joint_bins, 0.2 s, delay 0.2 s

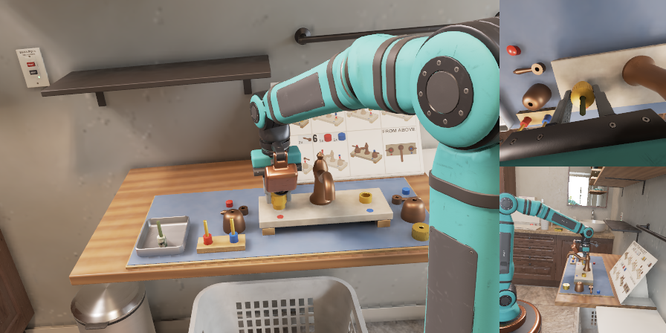R joints -15 -1 114 0 67 -162, 600 145 839, 0 0 -100, -5 -100 0, 37. Camera -289 292 1364, 90 -8 -44, -14 -99 -9

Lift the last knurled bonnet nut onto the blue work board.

128 127 127 128 130 128 64
